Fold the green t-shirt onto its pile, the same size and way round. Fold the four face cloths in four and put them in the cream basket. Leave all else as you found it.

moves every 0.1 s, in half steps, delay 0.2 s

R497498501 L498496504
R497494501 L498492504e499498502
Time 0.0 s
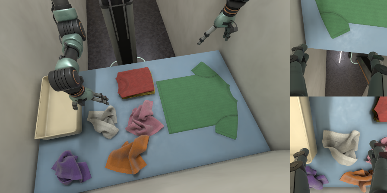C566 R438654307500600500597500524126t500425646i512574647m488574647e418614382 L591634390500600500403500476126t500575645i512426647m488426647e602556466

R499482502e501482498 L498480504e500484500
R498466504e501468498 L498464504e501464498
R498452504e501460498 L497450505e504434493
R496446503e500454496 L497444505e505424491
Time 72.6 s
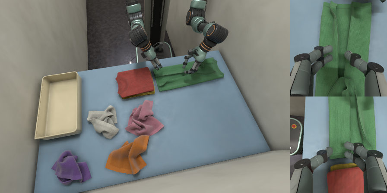C566 R522672378547588492524478405024t500479645i512520646m488520647e488655455 L561670367461590479474511596025t500521645i512480646m488480646e582650453

L447502464
L449502463
R498498504 L449504463500500500500
L448502465
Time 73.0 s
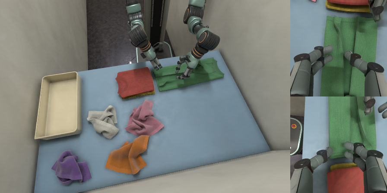C566 R521672378547588492524478405024t500479645i512520646m488520647e488656455 L550671359460590481475509596025t500521645i512480646m488480646e576643447

L448502465502500501500
L447502464
L453502465
L472500480499500502500
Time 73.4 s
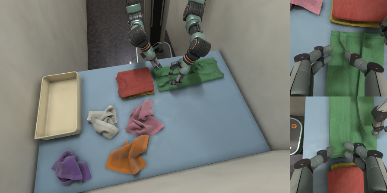C566 R521672378548588492524478405024t500479645i512520646m488520647e488656455 L538672351460590483475507597025t500521645i512480646m488480646e572634440

hold
hold
hold
L501498503
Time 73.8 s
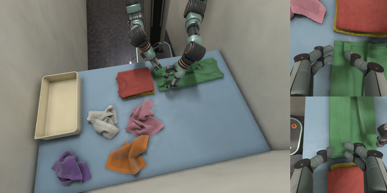C566 R521672378548588492524478405024t500479645i512520646m488520647e488656455 L533672347459590483475507597025t500521645i512480646m488480646e570625436

hold
R499504502 L499504502
R499514502 L496514503
R501524503502500501500 L495522502
R501524503 L493524501
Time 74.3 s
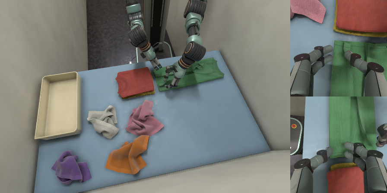C566 R521673378548588492524478405024t500479645i512520646m488520647e488656455 L533673347459590483475507597025t500521645i512480646m488480646e570626436

R502524501 L494522499
R502524501 L493522501
R501524503502500501500 L493522501498500499500
R501524503 L493524501
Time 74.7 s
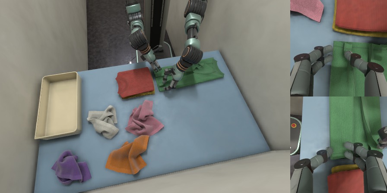C566 R521678378547588493524479405024t500479645i512520646m488520647e487657456 L532678346459590483475507597025t500521645i512480646m488480646e570624435

R501522503 L494522499
R501524503 L494522499
R501518503 L496516503
R500508500500500500500 Lt500497499i500502499m500503499
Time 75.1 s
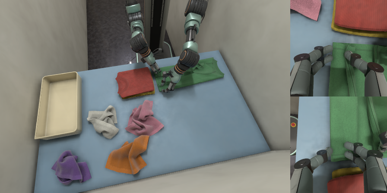C566 R521684378547588493524480405024t500479645i512520646m488520647e487657457 L530684345459590482475508597025t500521645i512480646m488480646e570621433

R500506500 Lt500494499i500505499m500505499
Lt500493498i500506498m500506498
Rt500498501 L502504501i500505499
Lt500497500m500503500
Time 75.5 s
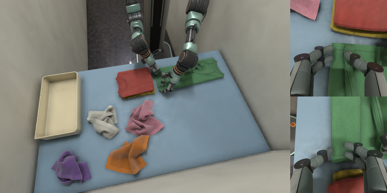C566 R521685379547588494524480405023t500480645i512520646m488520647e487658458 L529685345459590482475508597020t500519644i512481646m488482646e571618432

Lt500500501i500500501m500500501
Lt500502501i500498501
Rt500498501 Li500499501
Rm500499499 Lt500502501i500499501
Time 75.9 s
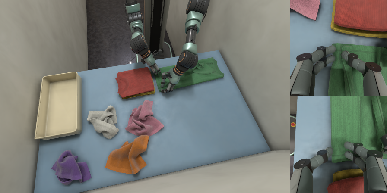C566 R521685378547588494524480405023t500480645i512520646m488520647e487658458 L529685345459590482475508597013t500515644i512485645m488485646e571618432

R500506500t500503501i500496501m500494500 Lt500497499i500503499m500503499
R501506498 L501504507t500487495i500511496m500510496
R500506496t500504500i500495500 L500504509t500477489i500518492m500518492
R501506494t500505500i500494499m500494499 L500502509t500477488i500519492m500519492
R502506496t500505500i500494499m500494499 Lt500482490m500517493
R501504498i500495500m500495500 L499500506i500513495
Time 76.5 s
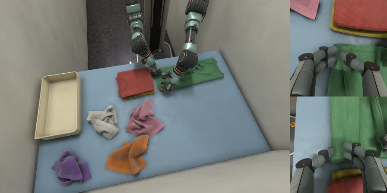C566 R521685378547588494524480405017t500483645i512517647m488516647e487657457 L529686346459590482475508597000t500507641i512492643m488491643e571620433

R500504500t500504500i500495500 L498500508t500483490i500513494
R500504500t500505500i500496500m500496500 Lt500482490m500517492
Ri500495500m500496500 Li500513494
Rt500505500i500495500m500496500
